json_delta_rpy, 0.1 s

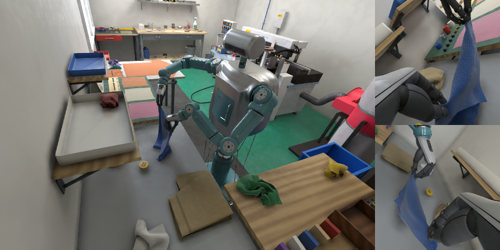R 467 -256 210, 8 11 -99, 58 81 14, 0, tips 14 40 125, 21 46 124, 5 53 127. L 466 -15 166, 7 -6 -100, -82 57 -9, 1, tips 15 -38 125, 22 -52 126, 5 -55 126. Base. Camera 751 825 860, -34 -73 -59, -92 38 7

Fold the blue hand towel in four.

{"right": {"position": {"x": 2.2, "y": 2.9, "z": 7.4}, "rotation": {"roll": 0.2, "pitch": -0.2, "yaw": -0.4}}, "left": {"position": {"x": 2.7, "y": 4.6, "z": 11.1}, "rotation": {"roll": 0.0, "pitch": -0.3, "yaw": -0.6}, "grip": 0.00}}
